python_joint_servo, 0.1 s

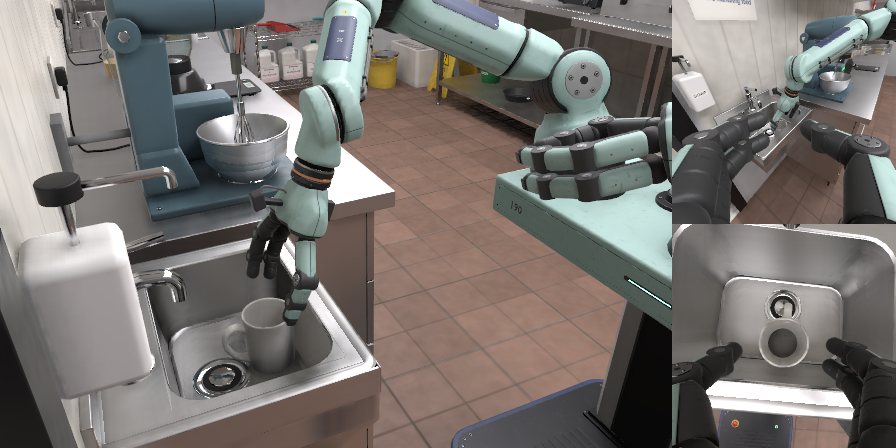R joints 19 55 49 99 113 -69 -5, 694 -108 137, 36 0 -93, 4 -100 1, 105, tips 0 -65 177, 15 63 178, -15 63 178. L joints 13 -12 -5 146 65 56 -62, 451 157 404, 60 -74 -31, -78 -63 -1, 39, tips 0 32 176, 15 -30 178, -15 -30 178. Torso joints 526. Camera 883 611 653, -33 -81 -48, -92 39 -3
right.servo_j([0.340, 0.955, 0.858, 1.734, 1.972, -1.206, -0.083])
right.gripper.move(0.105)
right.move_thumb(0.000, -0.065, 0.177)
right.move_index(0.015, 0.063, 0.178)
right.move_middle(-0.015, 0.063, 0.178)
left.servo_j([0.234, -0.212, -0.089, 2.544, 1.127, 0.986, -1.088])
left.gripper.move(0.039)
left.move_thumb(0.000, 0.032, 0.176)
left.move_index(0.015, -0.030, 0.178)
left.move_middle(-0.015, -0.030, 0.178)
torso.move(0.526)

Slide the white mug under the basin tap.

right.servo_j([0.361, 0.977, 0.872, 1.713, 2.007, -1.204, -0.165])
right.gripper.move(0.104)
right.move_thumb(0.000, -0.064, 0.176)
right.move_index(0.015, 0.062, 0.178)
right.move_middle(-0.015, 0.062, 0.178)
left.servo_j([0.233, -0.214, -0.088, 2.546, 1.130, 0.983, -1.088])
left.move_thumb(0.000, 0.031, 0.176)
